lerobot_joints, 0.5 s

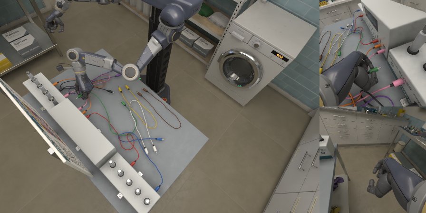R joints 100 57 -76 114 56 -71 47, 441 -400 129, 24 35 -91, 82 -57 0, 10, tips 17 29 106, 18 65 108, 6 44 74, -10 40 66, -22 39 60. L joints -6 64 -67 58 20 -109 150, 597 33 52, 42 -9 -90, 1 -99 10, 3, tips 19 -33 106, 18 -57 108, 7 -45 63, -10 -43 56, -22 -42 51. Torso joints 579. Base. Camera 739 669 982, -40 -26 -88, -68 72 10
{"right_j1.pos": 99.7, "right_j2.pos": 56.7, "right_j3.pos": -75.8, "right_j4.pos": 113.8, "right_j5.pos": 55.5, "right_j6.pos": -71.0, "right_j7.pos": 47.0, "right_grip.pos": 11, "right_thumb_x.pos": 17.0, "right_thumb_y.pos": 29.2, "right_thumb_z.pos": 106.2, "right_index_x.pos": 17.9, "right_index_y.pos": 65.1, "right_index_z.pos": 107.9, "right_middle_x.pos": 6.4, "right_middle_y.pos": 43.5, "right_middle_z.pos": 74.2, "right_ring_x.pos": -9.9, "right_ring_y.pos": 40.2, "right_ring_z.pos": 65.7, "right_little_x.pos": -21.5, "right_little_y.pos": 38.9, "right_little_z.pos": 59.6, "left_j1.pos": -6.1, "left_j2.pos": 64.4, "left_j3.pos": -66.8, "left_j4.pos": 58.1, "left_j5.pos": 19.5, "left_j6.pos": -108.6, "left_j7.pos": 150.0, "left_grip.pos": 3, "left_thumb_x.pos": 18.6, "left_thumb_y.pos": -33.5, "left_thumb_z.pos": 106.5, "left_index_x.pos": 18.3, "left_index_y.pos": -57.2, "left_index_z.pos": 108.4, "left_middle_x.pos": 6.6, "left_middle_y.pos": -45.0, "left_middle_z.pos": 62.8, "left_ring_x.pos": -10.4, "left_ring_y.pos": -42.7, "left_ring_z.pos": 56.0, "left_little_x.pos": -21.7, "left_little_y.pos": -41.5, "left_little_z.pos": 51.0, "t1.pos": 579.4, "forward.pos": 0.0, "left.pos": 0.0, "turn_left.pos": 0.0}

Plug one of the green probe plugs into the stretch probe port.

{"right_j1.pos": 99.6, "right_j2.pos": 56.8, "right_j3.pos": -75.8, "right_j4.pos": 113.8, "right_j5.pos": 55.5, "right_j6.pos": -71.0, "right_j7.pos": 47.1, "right_grip.pos": 11, "right_thumb_x.pos": 17.0, "right_thumb_y.pos": 29.1, "right_thumb_z.pos": 106.2, "right_index_x.pos": 17.7, "right_index_y.pos": 65.3, "right_index_z.pos": 107.8, "right_middle_x.pos": 6.4, "right_middle_y.pos": 43.7, "right_middle_z.pos": 73.7, "right_ring_x.pos": -9.9, "right_ring_y.pos": 40.1, "right_ring_z.pos": 65.7, "right_little_x.pos": -21.5, "right_little_y.pos": 38.9, "right_little_z.pos": 59.5, "left_j1.pos": -4.1, "left_j2.pos": 57.0, "left_j3.pos": -71.2, "left_j4.pos": 65.8, "left_j5.pos": 14.5, "left_j6.pos": -114.2, "left_j7.pos": 154.0, "left_grip.pos": 0, "left_thumb_x.pos": 18.1, "left_thumb_y.pos": -39.2, "left_thumb_z.pos": 103.7, "left_index_x.pos": 19.8, "left_index_y.pos": -50.0, "left_index_z.pos": 104.1, "left_middle_x.pos": 6.7, "left_middle_y.pos": -44.4, "left_middle_z.pos": 63.0, "left_ring_x.pos": -10.2, "left_ring_y.pos": -42.3, "left_ring_z.pos": 56.1, "left_little_x.pos": -21.1, "left_little_y.pos": -41.0, "left_little_z.pos": 51.6, "t1.pos": 579.4, "forward.pos": 0.0, "left.pos": 0.0, "turn_left.pos": 0.0}
